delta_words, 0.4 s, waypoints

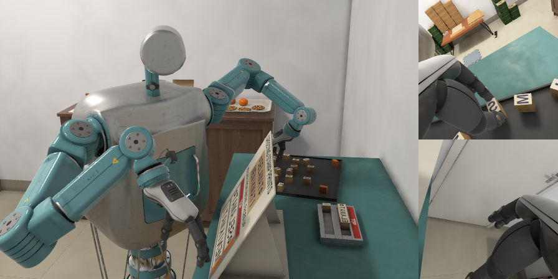R -65 473 732, 0 100 0, 71 0 -71, 96, tips 15 -12 123, 21 106 124, 4 106 125. L 231 607 1529, 1 98 21, 100 0 -5, 8, tips 15 -32 124, 15 -65 125, 7 -44 66. Base. Camera 650, -1 32 95, 100 3 0

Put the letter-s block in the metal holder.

R right 0 L right 4 up 41 near 15 ccw 6 tipright 1 close 8t501485495i502515496m500499498
